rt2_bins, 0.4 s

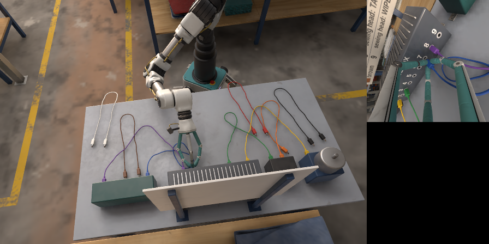R 334 -836 59, 48 -65 -58, -34 47 -81, 9, tips 0 -7 198, 11 7 199, -11 6 198. Base. Camera 506 -1121 1039, -27 40 -87, 88 47 -6

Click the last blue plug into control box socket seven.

0 131 123 129 128 128 128 238 128 127 129 128 128 127 129 129 128 128 128 128
